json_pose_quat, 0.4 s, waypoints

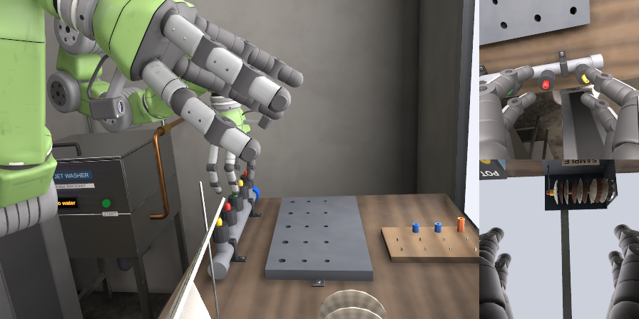R 568 -362 367, 82 0 -57, 0 100 0, 126, tips 18 -74 147, 18 74 147, -18 74 147, -18 -74 147. L 420 73 156, 0 0 -100, -19 -98 0, 60, tips 18 38 147, 18 -38 147, -18 -38 147, -18 38 147. Base. Camera 612 -675 409, -22 94 -26, 97 20 -10
{"right": {"position": [0.568, -0.362, 0.367], "rotation": [0.462, 0.000, 0.887, -0.001], "gripper": 0.126, "thumb": [0.018, -0.074, 0.147], "index": [0.018, 0.074, 0.147], "middle": [-0.018, 0.074, 0.147], "ring": [-0.018, -0.074, 0.147]}, "left": {"position": [0.420, 0.073, 0.156], "rotation": [0.001, -0.995, 0.096, 0.000], "gripper": 0.060, "thumb": [0.018, 0.038, 0.147], "index": [0.018, -0.038, 0.147], "middle": [-0.018, -0.038, 0.147], "ring": [-0.018, 0.038, 0.147]}, "base": [0.000, 0.000, 0.000]}

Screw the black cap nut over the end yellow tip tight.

{"done": true}
